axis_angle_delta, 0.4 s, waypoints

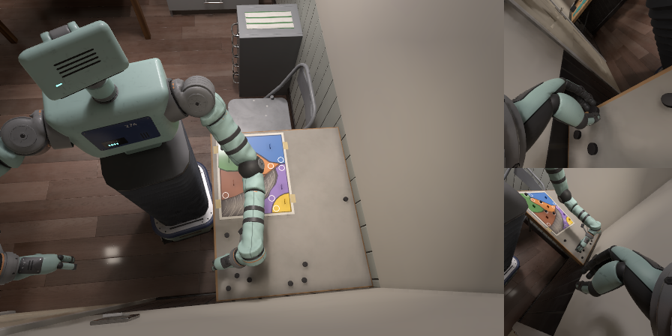R 402 -199 359, 0 1 -100, 27 96 1, 15, tips 13 25 105, 18 53 105, 3 54 105. L 499 169 50, 1 -2 -100, -7 100 -2, 12, tips 13 -27 104, 20 -52 105, 5 -51 105. Base. Camera 572 207 1137, -33 15 -93, 30 95 4

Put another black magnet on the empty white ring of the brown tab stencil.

right position: 0.0 0.1 0.0; rotation: -0.74 -0.67 -0.01 0.1; gripper: 1.5; thumb: 0.0 0.1 0.0; middle: 0.0 0.0 0.0
left position: -9.4 3.0 0.9; rotation: 0.01 0.17 -0.99 4.2; gripper: 0.0; thumb: 0.1 -1.1 -0.4; index: -0.1 0.6 -0.2; middle: 0.0 0.8 -0.3
